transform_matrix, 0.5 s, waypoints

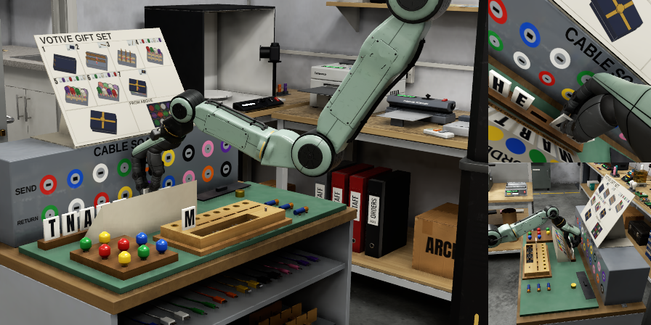R 742 57 88, 0 0 -100, 98 -18 0, 1, tips 20 45 149, 31 65 150, 8 65 150, -13 48 75. Base. Camera -462 1568 627, 51 -83 -24, -85 -52 1
matrix: 0.178 0.984 0.002 0.742 0.984 -0.178 0.003 0.057 0.004 0.002 -1.000 0.088; gripper: 0.001; thumb: 0.020 0.045 0.149; index: 0.031 0.065 0.150; middle: 0.008 0.065 0.150; ring: -0.013 0.048 0.075
base: 0.000 0.000 0.000

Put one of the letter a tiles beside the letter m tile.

matrix: 0.178 0.984 0.000 0.709 0.984 -0.178 0.003 0.066 0.003 -0.001 -1.000 0.147; gripper: 0.000; thumb: 0.022 0.060 0.144; index: 0.029 0.056 0.147; middle: 0.007 0.056 0.146; ring: -0.013 0.050 0.069
